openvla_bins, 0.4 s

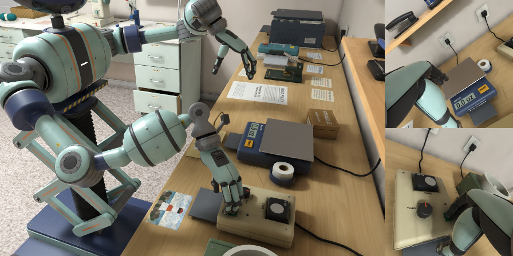R 83 175 742, 0 86 51, 52 44 -74, 58, tips 15 11 124, 21 84 126, 4 84 125, -12 84 122. L 129 -176 943, 0 85 52, -94 -18 29, 96, tips 15 12 123, 21 -106 124, 4 -106 125, -13 -107 122. Camera 602, 0 -85 -52

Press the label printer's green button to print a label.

128 96 108 128 128 128 152 128 128 128 127 128 128 128 128 128 128 128 128 128 128 128 128 128 128 255 128 128 128 128 128 128 128 128 128 128 128 128
